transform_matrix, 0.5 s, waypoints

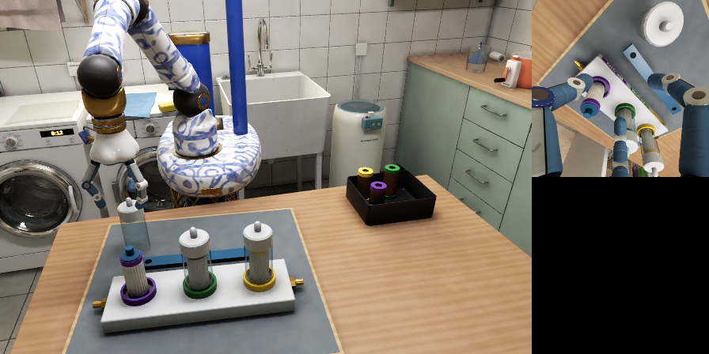R 521 -134 1081, 1 -1 -100, -33 94 -2, 73, tips 0 -45 147, 39 22 147, -38 22 147. Base. Camera 1278 70 1507, -88 11 -47, 13 99 -2
matrix: -0.943 -0.333 0.013 0.521 -0.333 0.943 -0.013 -0.134 -0.008 -0.016 -1.000 1.081; gripper: 0.073; thumb: 0.000 -0.045 0.147; index: 0.039 0.022 0.147; middle: -0.038 0.022 0.147
base: 0.000 0.000 0.000

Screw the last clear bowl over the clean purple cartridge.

matrix: -0.458 -0.889 0.005 0.423 -0.889 0.458 -0.012 -0.148 0.009 -0.010 -1.000 1.057; gripper: 0.074; index: 0.040 0.023 0.147; middle: -0.039 0.023 0.147
